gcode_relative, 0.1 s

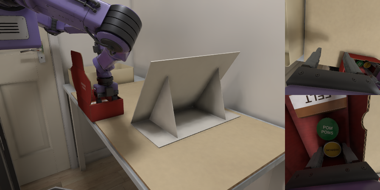R 347 -93 786, -1 0 -100, 100 1 -1, 60. L 451 181 942, 9 1 -100, 2 -100 0, 70. Base. Camera 84 -839 1112, 49 81 -31, 85 -52 -2

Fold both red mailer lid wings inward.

T1 G91 G1 X0.0 Y0.1 Z7.9 A0.0 B0.0 C0.0 S65.7
